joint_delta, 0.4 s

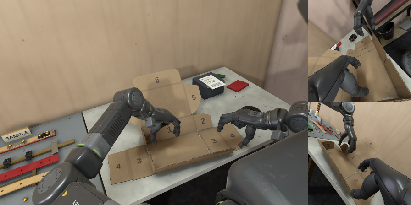R joints -6 29 -6 136 34 -61 6, 382 -158 100, 28 26 -92, 85 37 37, 68, tips 15 6 124, 24 88 125, 6 88 125, -10 40 66, -22 39 60. L joints 64 26 -65 81 87 -68 -41, 498 35 88, -1 1 -100, -8 100 1, 72, tips 15 -3 125, 24 -90 126, 6 -91 125, -10 -40 66, -22 -40 60. Torso joints 310. Base. Camera -41 252 658, 77 -27 -58, -40 -91 -10

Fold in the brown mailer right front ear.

R376344462515222600549499t500500500i500500500m500500500r499500500l500500500 L446475473436483567436501t500500500m500500500r500500500l500500500 B500500500
